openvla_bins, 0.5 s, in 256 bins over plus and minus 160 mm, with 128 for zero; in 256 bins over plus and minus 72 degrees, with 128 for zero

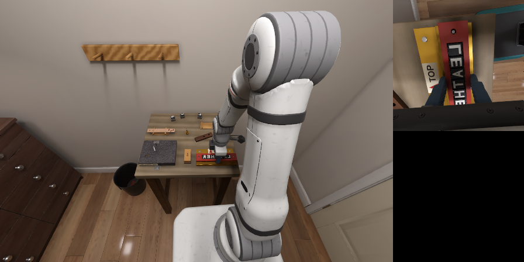R 102 126 742, 0 67 74, 2 74 -67, 41. Camera 678, 0 -67 -75

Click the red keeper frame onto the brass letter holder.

128 134 134 128 128 128 74
